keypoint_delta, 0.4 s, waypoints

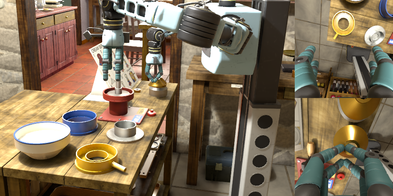R 43 514 1774, -1 100 0, 100 1 4, 0, tips 18 -6 130, 19 9 131, -19 5 130, -19 -5 130. L -99 302 1125, 0 100 0, 0 0 100, 112, tips 19 66 131, 19 -66 131, -19 -66 131, -19 66 131. Base. Camera 631, 1 33 94, 100 -2 0

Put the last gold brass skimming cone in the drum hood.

R510465570500500500500500500t500515492i500470480m500476484r500524484 L500500500500500501500500501 B500500500
